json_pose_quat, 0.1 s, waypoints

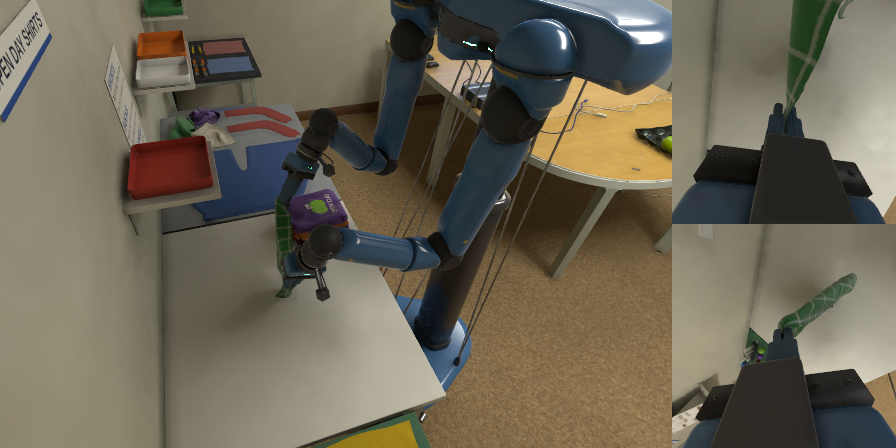R 478 -61 349, 55 22 -80, -64 -50 -58, 2. L 515 122 222, 32 -32 -89, -94 -6 -32, 6. Base. Camera 621 760 1023, -25 -69 -68, -95 31 3
{"right": {"position": [0.478, -0.061, 0.349], "rotation": [0.238, -0.841, 0.441, -0.203], "gripper": 0.002}, "left": {"position": [0.515, 0.122, 0.222], "rotation": [0.000, -0.687, 0.687, -0.236], "gripper": 0.006}, "base": [0.000, 0.000, 0.000]}

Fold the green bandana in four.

{"right": {"position": [0.466, -0.062, 0.347], "rotation": [0.236, -0.837, 0.452, -0.199], "gripper": 0.000}, "left": {"position": [0.517, 0.122, 0.227], "rotation": [0.008, -0.660, 0.715, -0.229], "gripper": 0.000}}
